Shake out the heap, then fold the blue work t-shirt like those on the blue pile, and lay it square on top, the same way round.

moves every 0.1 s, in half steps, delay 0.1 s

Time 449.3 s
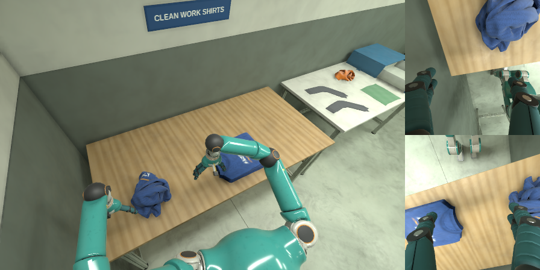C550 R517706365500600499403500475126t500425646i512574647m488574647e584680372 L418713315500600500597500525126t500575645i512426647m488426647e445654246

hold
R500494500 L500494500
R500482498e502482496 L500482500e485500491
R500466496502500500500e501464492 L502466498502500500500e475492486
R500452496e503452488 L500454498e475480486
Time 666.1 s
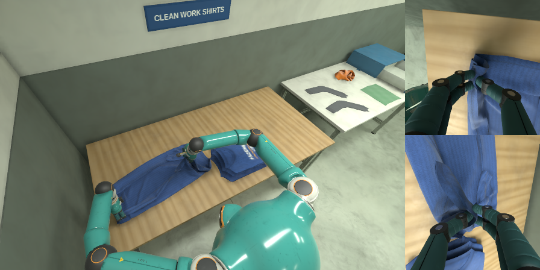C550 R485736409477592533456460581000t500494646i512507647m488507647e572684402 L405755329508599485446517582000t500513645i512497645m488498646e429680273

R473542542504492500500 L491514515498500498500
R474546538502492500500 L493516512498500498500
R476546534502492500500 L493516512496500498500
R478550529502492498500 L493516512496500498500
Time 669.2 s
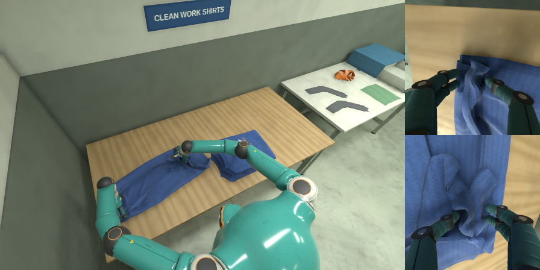C550 R474764425475591533445459573045t500468645i512531646m488530647e561696393 L401764335511597478446524581045t500532646i512469647m488469646e434687287

R496500504 L496500506
R494498506 L495500508
R493498508 L493500512
R491496513 L491500517
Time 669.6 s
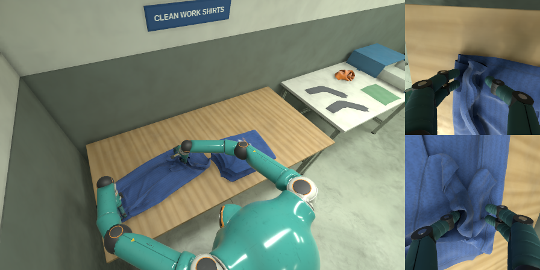C550 R473764426475591532445459573045t500468645i512531646m488530647e559696392 L401764336511597479446524581045t500532646i512469647m488469646e435688290

R489494515 L489498519
R487492515 L487494521
R491490515 L487492521
R493486510 L489488521500498500500
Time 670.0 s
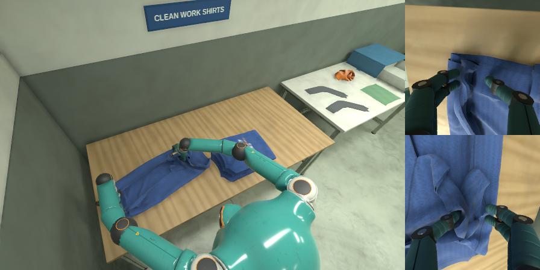C550 R470762429475591532445459573045t500468645i512531646m488530647e555695390 L398763340511597479446524581045t500532646i512469647m488469646e439690299

R499480508500496498500 L493482514504492504500
R502474506502494494500 L499474510508484507500
R508466505502494494500 L498466506511480509500
R512464503502494494500 L502464506511478509500
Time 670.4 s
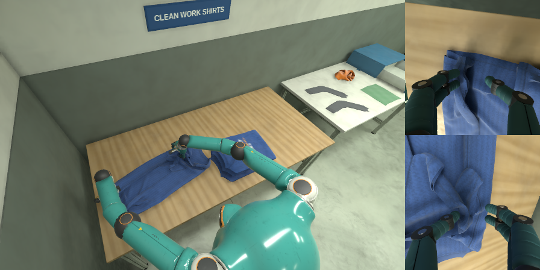C550 R470757431477592532441460571045t500468645i512531646m488530647e555692390 L397759344509598483439519577045t500532646i512469647m488469646e437686295

R516468507501494492500 L504464506511478509500
R516470505499494492500 L506468504511478509500
R516472503499488492500 L504474502508474505500
R516476503499484490500 L504480500508468501500
